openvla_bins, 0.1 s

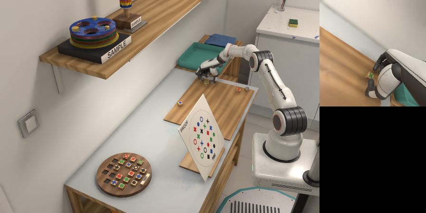R 320 -168 2178, 2 80 60, -86 -29 41, 21, tips 24 36 155, 24 96 157, 9 62 105, -14 57 94, -30 55 84. Base. Camera 1971, -2 -80 -60

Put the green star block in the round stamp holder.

128 129 129 128 128 128 29 128 128 128 128 127 128 128 128 128 128 128 128 128 128 128 128 128 128
